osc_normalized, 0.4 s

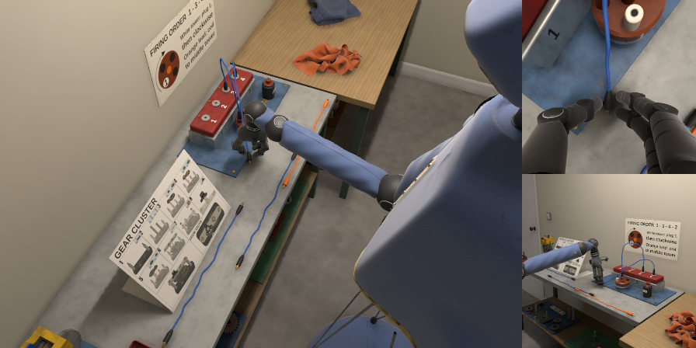R 822 -127 832, 20 -5 -98, -57 -82 -7, 21, tips 0 -22 177, 15 21 178, -15 21 178. Base. Camera 2 592 2148, 43 -41 -80, -69 -72 -1

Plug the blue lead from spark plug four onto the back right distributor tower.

[0.023, -0.011, -0.142, 0.000, 0.000, 0.000, 0.73, 0.000, 0.000, 0.000, 0.000, 0.000, 0.000, 0.000, 0.000, 0.000, 0.000, 0.000, 0.000]
